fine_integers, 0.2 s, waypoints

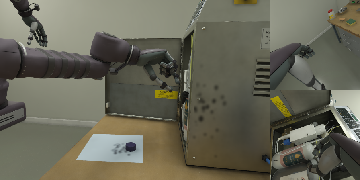R 131 -806 220, -6 -71 -71, 73 -51 45, 15, tips 15 19 139, 15 64 141, 7 35 80, -9 32 70, -23 32 63. L 482 -79 370, 0 0 -100, -100 0 0, 114, tips 15 24 137, 21 -109 141, 4 -109 141, -13 -110 136, -28 -111 118. Camera -512 -779 309, 97 15 -17, 16 -99 2
13084,-80573,22050,22156,9381,-4666,1503,1466,1943,13924,1528,6409,14055,664,3484,7988,-896,3242,7046,-2251,3181,6306,48220,-7926,36961,-22203,22199,26,11420,1505,2438,13741,2105,-10924,14062,403,-10932,14050,-1255,-10999,13594,-2807,-11108,11815

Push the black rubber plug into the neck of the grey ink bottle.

12951,-81611,20902,22222,9557,-4634,1519,1456,1933,13922,1528,6427,14061,663,3487,8039,-896,3241,7056,-2249,3181,6325,48205,-7953,36958,-22206,22207,15,11420,1504,2438,13741,2105,-10924,14062,403,-10932,14050,-1255,-10999,13594,-2807,-11108,11815
